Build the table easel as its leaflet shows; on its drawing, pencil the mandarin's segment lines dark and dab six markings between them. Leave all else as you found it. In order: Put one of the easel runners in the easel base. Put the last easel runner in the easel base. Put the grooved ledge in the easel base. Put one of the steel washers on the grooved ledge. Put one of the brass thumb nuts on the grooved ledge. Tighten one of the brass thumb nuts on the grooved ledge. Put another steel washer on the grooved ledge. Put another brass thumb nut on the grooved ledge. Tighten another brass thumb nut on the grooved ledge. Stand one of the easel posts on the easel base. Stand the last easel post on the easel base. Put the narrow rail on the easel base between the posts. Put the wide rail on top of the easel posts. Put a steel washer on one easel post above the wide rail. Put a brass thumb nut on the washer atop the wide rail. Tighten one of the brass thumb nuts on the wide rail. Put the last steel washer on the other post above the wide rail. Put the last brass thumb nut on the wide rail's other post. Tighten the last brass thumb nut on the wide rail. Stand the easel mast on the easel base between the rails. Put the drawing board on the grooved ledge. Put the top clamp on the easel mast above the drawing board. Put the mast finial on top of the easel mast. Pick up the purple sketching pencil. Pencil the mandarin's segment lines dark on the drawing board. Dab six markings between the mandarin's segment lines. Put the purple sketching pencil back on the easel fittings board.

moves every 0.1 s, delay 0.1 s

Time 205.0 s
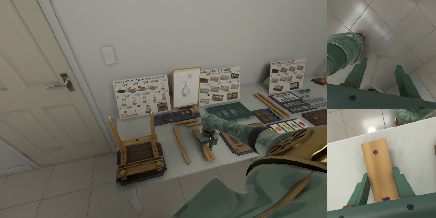C542 R565683358506597476403500474043e584592313 L372601239500600500429500571054e378550166 E465542

R475454510502483502500
R472456512501483502500
R471457512501483501500
R471456513501483501500
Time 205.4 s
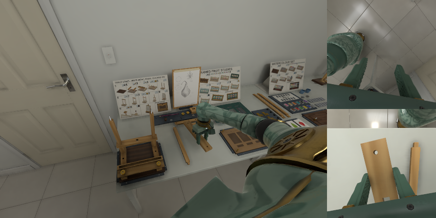C542 R555664362509598481412498452043e589585316 L372601239500600500429500571054e378550166 E465542

R471456513501482501500
R471457513501482501500
R471458512501483500500
R471458512501483500500
